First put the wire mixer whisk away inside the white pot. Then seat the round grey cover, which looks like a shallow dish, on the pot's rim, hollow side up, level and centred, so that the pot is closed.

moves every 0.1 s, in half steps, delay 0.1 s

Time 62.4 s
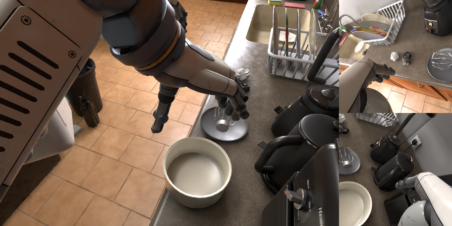C545 R508556309499600500592501538096t515488623i521606624m504606625r487607622l472604602e455538247 L495562401500600500407500463096t515512623i521394624m504394625r487393622l472396602e433533444

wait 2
Li501500500r500511501l500502501
Li502500500m501500500r500542494l502524507
Li502500500m502500500r502563467l506554496
Lr503549448l507560468
Ll505536455
Ll501509466
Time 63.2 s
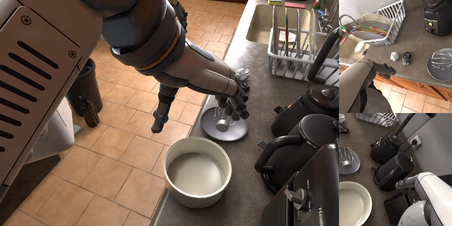C545 R508556309499600500592501538096t515488623i521606624m504606625r487607622l472604602e455538247 L495562401500600500407500463096t515512623i523395624m506394625r489458589l477452596e433533444

Ll500499485
Lr500499495
L508508497502504500500l500500497
L519520492504510497500
L534536486508516497500
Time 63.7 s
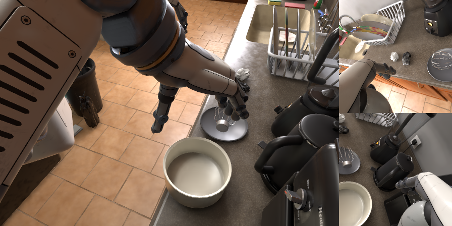C545 R508556309499600500592501538096t515488623i521606624m504606625r487607622l472604602e455538247 L495562401500600501407501464096t515512623i523394624m506394625r490460567l479461560e433533444

L547552479511524496500
L558564475513530494500
L564570474513532492500
L564570474513532492500
L564570474513532492500
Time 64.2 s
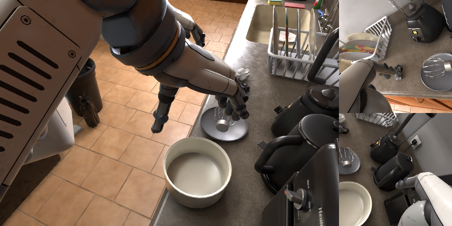C545 R508556309499600500592501538096t515488623i521606624m504606625r487607622l472604602e455538247 L509576396506599511401508486096t515512623i523394624m506394625r490460566l478461559e441541441

L564572472513532492500e531534480
L566572472515534491500
L566572473515534491500
L566572473513534492500
L562570474513532492500
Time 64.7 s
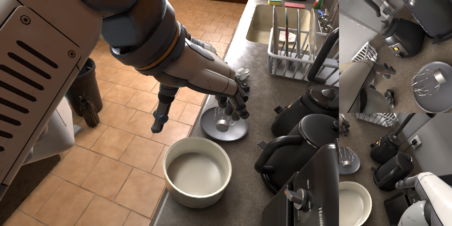C545 R508556309499600500592501538096t515488623i521606624m504606625r487607622l472604602e455538247 L527595389517597520402514518096t515512623i523394624m506394625r490460566l478461559e450551435

L559566477513530492500
L549554481511526492500
L536536485507518493500
L521520492503510495500
hold
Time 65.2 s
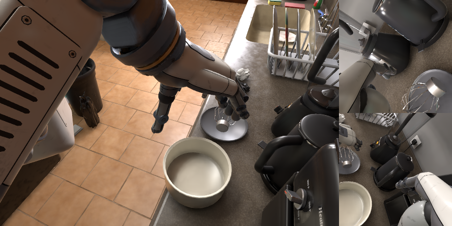C545 R508556309499600500592501538096t515488623i521606624m504606625r487607622l472604602e455538247 L542611383528593524411516543096t515512623i523394624m506394625r490460566l478461559e457560427

hold
L500502502e498494502
L505514503
L509530504500498500500
L513548506
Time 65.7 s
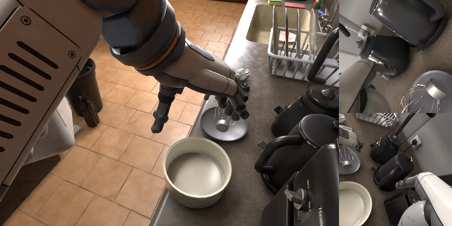C545 R508556309499600500592501538096t515488623i521606624m504606625r487607622l472604602e455538247 L543613383529592524412517544096t515512623i523394624m506394625r490460566l478461559e457561426

L515558505500498500500
L515558505
L513552506
L511542504
L509532502
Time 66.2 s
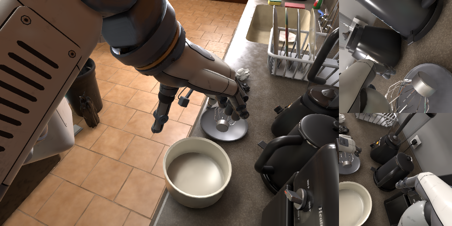C545 R508556309499600500592501538096t515488623i521606624m504606625r487607622l472604602e455538247 L547627385529593525411516543096t515512623i523394624m506394625r490460566l478461559e459570422

L506516501
hold
hold
hold
L500502500
L500508500
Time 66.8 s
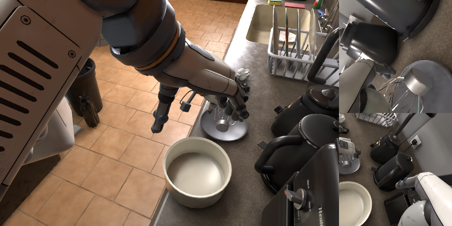C545 R508556309499600500592501538096t515488623i521606624m504606625r487607622l472604602e455538247 L548631385529593525411516543096t515512623i523394624m506394625r490460566l478461559e459572420

L500510500
L500512500
L498512500
L498512498
L500500500
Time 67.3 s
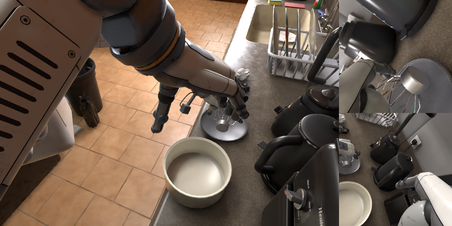C545 R508556309499600500592501538096t515488623i521606624m504606625r487607622l472604602e455538247 L548633385529592525411517543096t515512623i523394624m506394625r490460565l478461559e459574420

hold
L500500500r500500501
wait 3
L502500500t500491501i500513501m500509500
L504500499500498500500t500488501i500515501m500512500
Lt500486501i501512500m500512500
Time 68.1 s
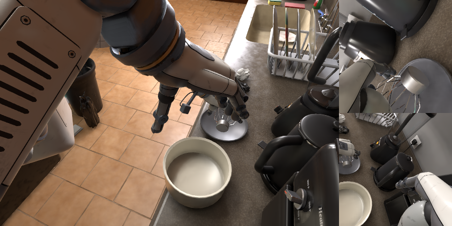C545 R508556309499600500592501538096t515488623i521606624m504606625r487607622l472604602e455538247 L548633385529593525411516543096t515510624i523399625m506396625r490460566l478461559e459574420

Lt500500501i500496500m500512500
Lt500501501m500512500
Lt500493501i500505501m500499500
L500500500t500483501i500510501m501500500r500500498l501499499
L498484498t500479501i500511500m500503500r500500497l501499497
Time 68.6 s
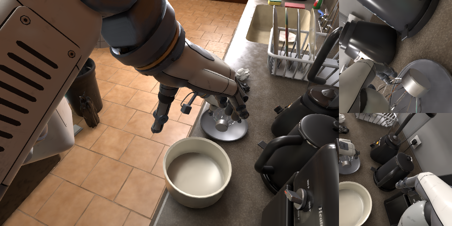C545 R508556309499600500592501538096t515488623i521606624m504606625r487607622l472604602e455538247 L549633385529593525411516542085t515506624i524403626m506409626r490460566l478461559e459574419

L497462496t500484500m500507499r500500497
L497438492t500490500m500510499r500500497l501500497
L495418487t500491500i499505500m500512499r500500497
L490408481t500489500i499505500r500500497l500500498
L485416476t500488500r500500497l500500498e501446506
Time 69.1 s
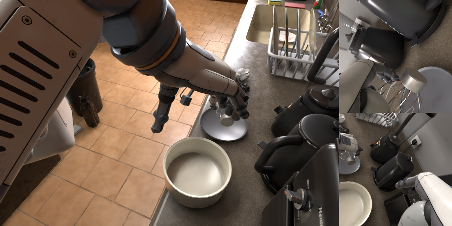C545 R508556309499600500592501538096t515488623i521606624m504606625r487607622l472604602e455538247 L548621383529592525411517542071t516497625i524412626m506408625r490460562l479461555e459567422

L479428465500504500500l500500498
L473440452500510500500r500499497l500499498
L469460445500522502500
L466478439500532502500
L461492430500536500500r499499499l500499499
